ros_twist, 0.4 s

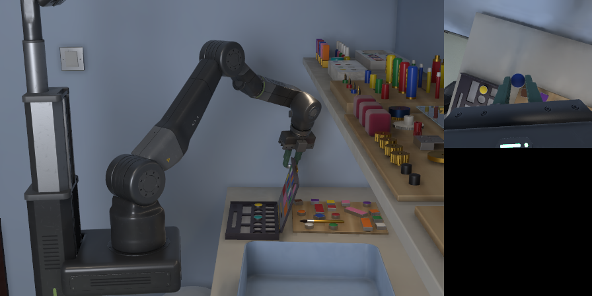R 554 458 141, -16 35 -92, 96 27 -7, 26. Base. Camera 182 -1568 731, 7 97 -25, 100 -7 -2

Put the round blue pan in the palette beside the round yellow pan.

twist: {linear: {x: -0.187, y: -0.088, z: -0.016}, angular: {x: 0.16, y: -0.14, z: -0.48}}
gripper: {position: 0.000}
cmd_vel: {linear: {x: 0.000, y: 0.000}, angular: {z: 0.000}}
